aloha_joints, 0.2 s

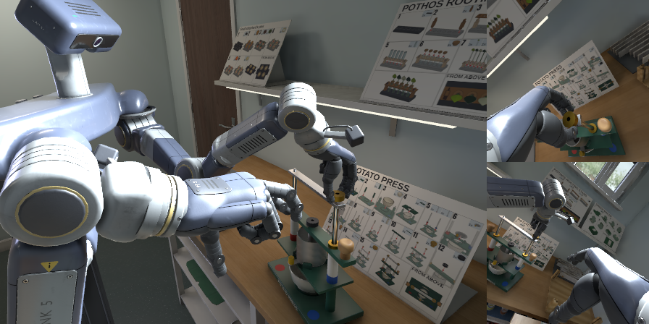R joints 80 62 -21 112 94 -100 -5, 380 -351 439, 36 24 -90, 84 34 43, 96, tips 15 -12 123, 24 105 124, 7 106 126, -10 40 66, -21 39 60. L joints -48 82 16 43 -54 -104 54, 580 -98 355, -1 0 -100, -83 -56 1, 27, tips 15 -27 124, 24 -68 126, 6 -69 125, -10 -40 65, -22 -39 59. Torso joints 709. Base. Camera 358 -678 675, 4 93 -37, 100 -6 -6
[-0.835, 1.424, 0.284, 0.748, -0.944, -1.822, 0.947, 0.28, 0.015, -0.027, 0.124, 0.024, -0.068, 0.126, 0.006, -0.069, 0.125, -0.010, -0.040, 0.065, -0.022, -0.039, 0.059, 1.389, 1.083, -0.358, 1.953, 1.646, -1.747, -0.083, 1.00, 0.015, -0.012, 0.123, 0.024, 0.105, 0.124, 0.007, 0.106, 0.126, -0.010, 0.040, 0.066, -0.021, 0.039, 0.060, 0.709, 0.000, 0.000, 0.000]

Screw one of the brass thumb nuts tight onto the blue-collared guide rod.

[-0.835, 1.365, 0.287, 0.884, -0.881, -1.783, 0.750, 0.11, 0.016, -0.036, 0.122, 0.023, -0.062, 0.124, 0.006, -0.064, 0.123, -0.010, -0.040, 0.063, -0.021, -0.039, 0.056, 1.389, 1.084, -0.358, 1.957, 1.648, -1.747, -0.079, 1.00, 0.015, -0.012, 0.123, 0.024, 0.105, 0.124, 0.007, 0.107, 0.126, -0.010, 0.040, 0.065, -0.021, 0.039, 0.059, 0.709, 0.000, 0.000, 0.000]
